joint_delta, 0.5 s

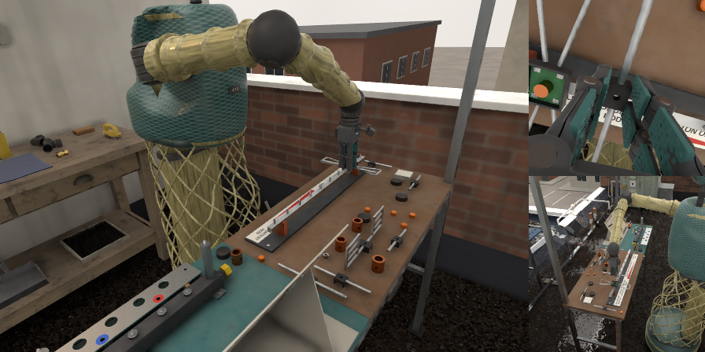R joints 99 7 63 106 -88 -62 96, 577 175 122, 0 0 -100, 1 -100 0, 23. Torso joints 808. Base. Camera 1048 -853 616, -58 68 -44, 78 63 -5

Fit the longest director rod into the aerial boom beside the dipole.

R497505497519487502531491 T503 B500500500
